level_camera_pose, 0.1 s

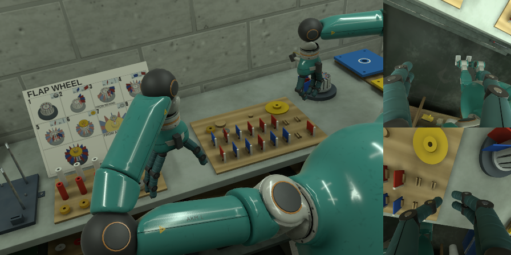R 318 670 1094, 4 100 5, 81 -6 58, 17, tips 0 -18 146, 12 17 147, -12 17 147. L -108 569 634, 0 100 0, 82 0 58, 126, tips 0 75 145, 12 -74 147, -12 -74 147. Base. Camera 777, -7 57 82, 99 13 0
R580668523504600505581494558017t500500500i500500500m500500500 L473642408500600500582500558126t500500500i500500500m500500500 B500500500

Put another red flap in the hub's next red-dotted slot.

R577670509505600503592494539017
